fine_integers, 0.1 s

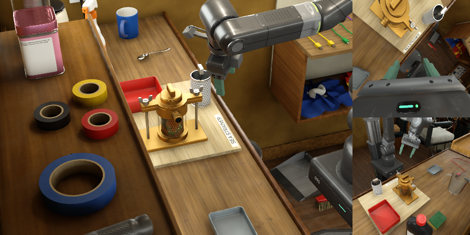R 455 -135 1144, -21 -25 -94, -69 -65 33, 65. Base. Camera 1020 999 1959, -28 -75 -59, -93 37 -3
45531,-13473,114355,25892,-11107,-1353,6501,0,0,0

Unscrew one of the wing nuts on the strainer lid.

46671,-15048,113739,24785,-15403,-1072,6101,4,15,0
